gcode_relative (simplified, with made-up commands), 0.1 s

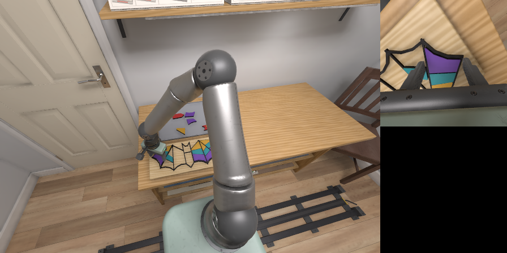R 398 214 45, 0 0 -100, 56 83 0, 68. Base. Head -14 50. Camera 7 132 726, 62 -15 -77, -23 -97 0

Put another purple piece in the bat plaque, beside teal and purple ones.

G91 G1 X9.8 Y-10.5 Z3.8 A0.0 B0.0 C-3.1 S67.6
